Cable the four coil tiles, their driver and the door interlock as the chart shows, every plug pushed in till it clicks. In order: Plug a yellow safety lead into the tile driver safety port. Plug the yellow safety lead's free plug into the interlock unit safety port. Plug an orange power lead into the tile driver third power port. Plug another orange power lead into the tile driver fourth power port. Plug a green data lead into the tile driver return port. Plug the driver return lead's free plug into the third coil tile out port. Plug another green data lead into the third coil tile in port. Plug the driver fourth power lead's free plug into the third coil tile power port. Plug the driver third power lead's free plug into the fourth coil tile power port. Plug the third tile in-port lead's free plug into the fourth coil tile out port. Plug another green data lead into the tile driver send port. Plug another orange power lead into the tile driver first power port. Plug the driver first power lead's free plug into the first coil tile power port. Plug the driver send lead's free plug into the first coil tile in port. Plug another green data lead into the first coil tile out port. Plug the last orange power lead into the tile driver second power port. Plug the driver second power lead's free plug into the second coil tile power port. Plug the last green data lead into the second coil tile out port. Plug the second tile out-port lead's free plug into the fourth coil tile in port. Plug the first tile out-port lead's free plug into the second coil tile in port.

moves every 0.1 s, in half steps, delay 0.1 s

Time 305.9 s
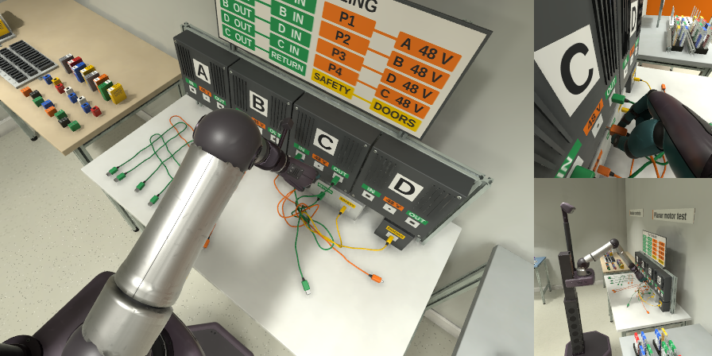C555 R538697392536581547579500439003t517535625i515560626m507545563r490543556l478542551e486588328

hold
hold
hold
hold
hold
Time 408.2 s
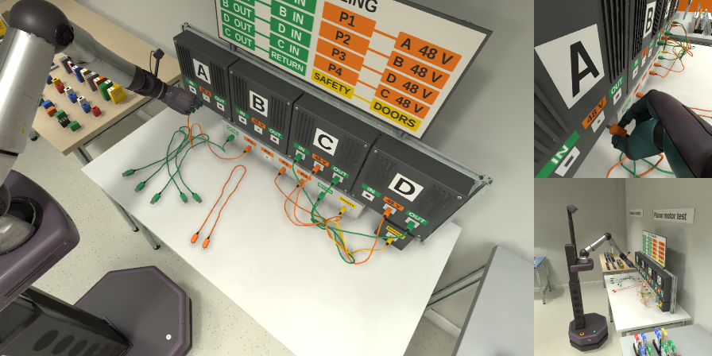C555 R441696466527581552589500453003t516535624i516560625m507545563r490543556l478542551e392587397

hold
hold
hold
R509496506495502505500
R516496517490502508500
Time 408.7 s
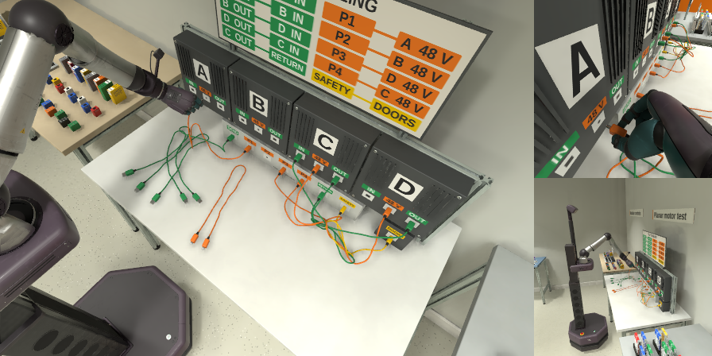C555 R441696466527581552589500454003t516535624i516560625m507545563r490543556l478542551e392587397

R519496520
R517498515
R512498509498500501500
R509498506
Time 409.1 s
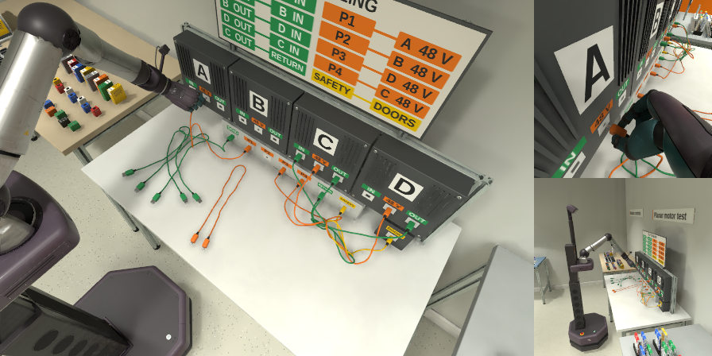C555 R443696469525584548588500453003t516535624i516560625m507545563r490543556l478542551e395589397

R507496506
hold
Rt503513496
Rt503516495i502485495
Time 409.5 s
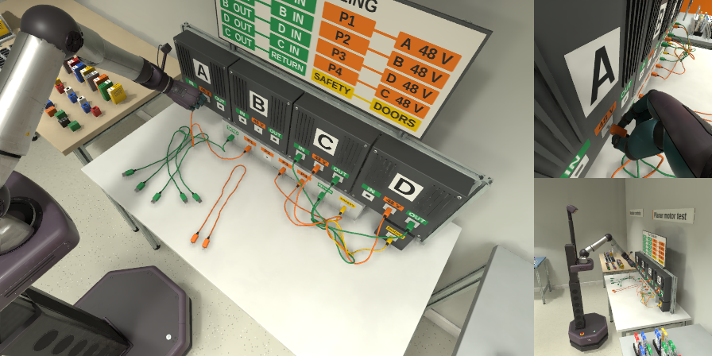C555 R444696470525584547588500453003t516535624i516560625m507545563r490543556l478542551e395590397

Rt504518494i503483494
Rt503520492i503481492
Rt504522491i504478491
Rt504524490i505476490
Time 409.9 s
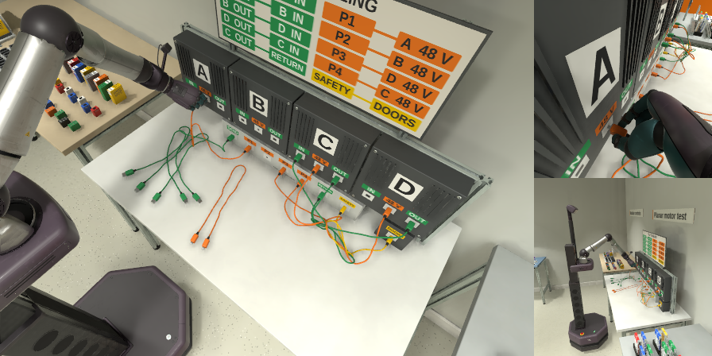C555 R444696470525584547588500453002t516536624i515560625m507545563r490543556l478542551e396590397

hold
hold
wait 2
Rt504526488i505473488
R500500500t505528487i506472487
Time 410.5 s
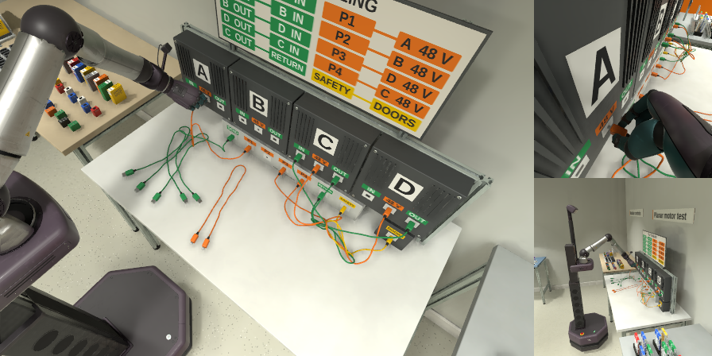C555 R444696470525584547588500453001t516536624i515560625m507545563r490543556l478542551e396590397

R501500502i506471486
R505500505t504528487
R506498510
R508498515
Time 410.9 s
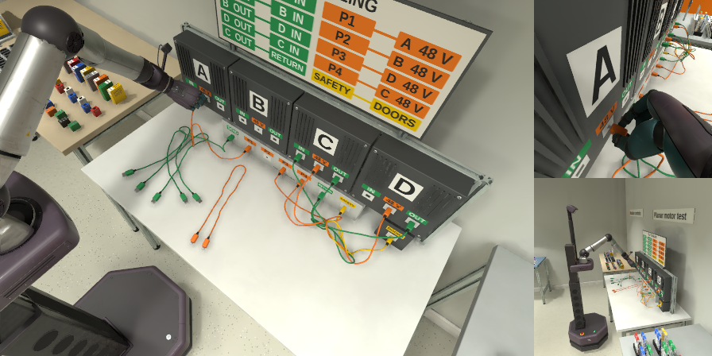C555 R444696470525584547588500453001t516537624i516560625m507545563r490543556l478542551e396590397

R508498517
R509498519
R509498519
R506498516
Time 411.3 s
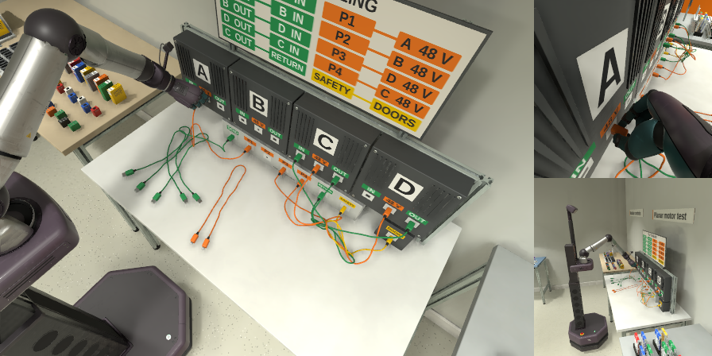C555 R445696472525585547588500452001t515537624i515560625m507545563r490543556l478542551e396592398

hold
hold
Rt504528487i506470486
R505498514
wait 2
R503498505t502515495i503484495
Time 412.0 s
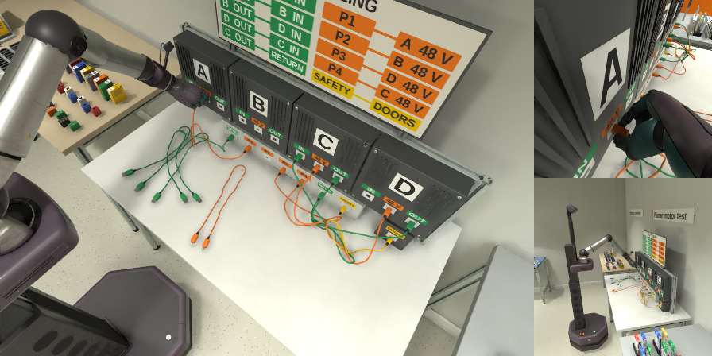C555 R445696472526585546588500452001t514537624i515561625m507545563r490543556l478542551e396592398

R501498496t501500500i500499500
R499498496t500498500i500502500
R500498494t500496500i500504500
R497490489500500500500t501490500i500507499m500500502r500499502l500499501
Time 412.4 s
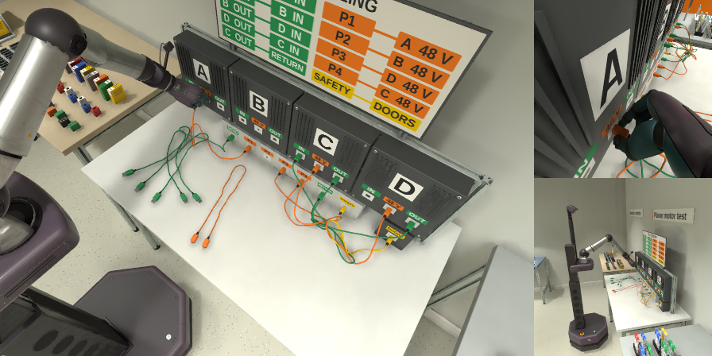C555 R446696472525584547588500453005t514534624i515564626m507545563r490543556l478542551e396591398

R491480481t501490500i500508499m500497504r500497503l500500503
R477466469t501493500i500503499m499499507r500498506l501498505e481460485
R461458454m499500506r500499504l500499503
R444456441500498500500i500498500m500501506r500500503l501498504
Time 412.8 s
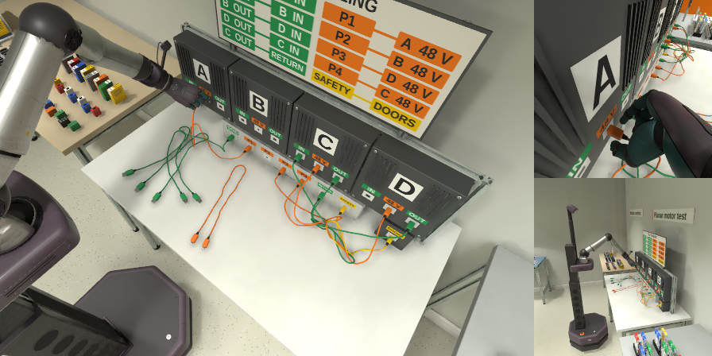C555 R443692468525584547588500452016t515525624i515569625m506543569r490540561l478540555e394586395

R430462429500496500500m500500502r500500502
R425480426500490500500m500500502r500500502l501499503
R426498430500484500500m500500502r500500502
R438516439500478500500r500500502
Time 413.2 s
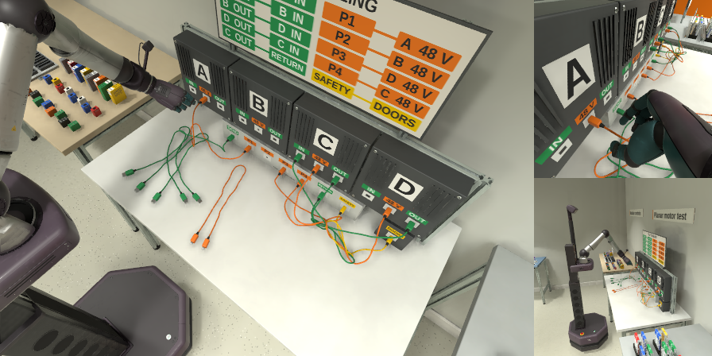C555 R432688458524584549590500456016t515525624i515569625m506543573r490540564l479539559e388576390

R446528448502472501500r500500502l500500501
R454534454502466501500
R458536457502462501500
R461534462500458500500
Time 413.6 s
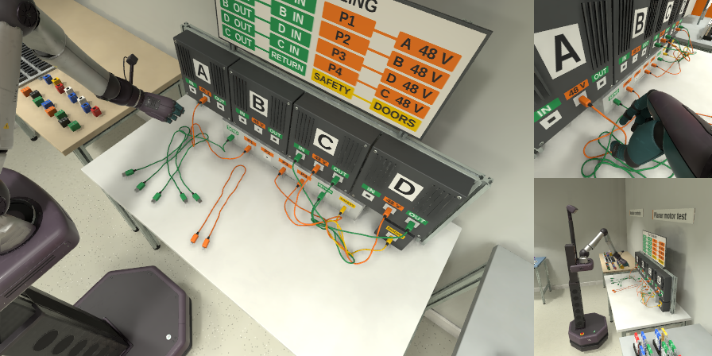C555 R423693450515584553596500472016t515525624i515568625m507543574r490540566l479539560e385573389

R464532465500456500500
R468530466500456500500
R471528469502456501500
R474524472502458501500
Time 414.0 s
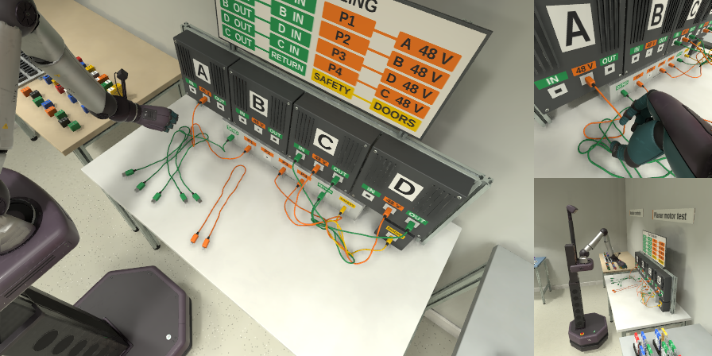C555 R418698446503584555600500496016t515525624i515568625m507543574r490540566l479539560e387573389

R476522475501458502500
R475520477501458502500
R477520477502456501500
R477520479502456501500
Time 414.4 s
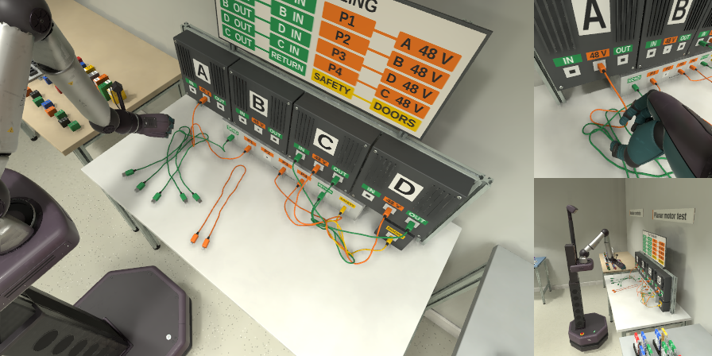C555 R413702442490583554598500519016t515525624i515568625m507543574r490540566l479539560e394575387

R477520479502456501500
R479518480502458501500
R481518480502458501500
R481518480501458502500
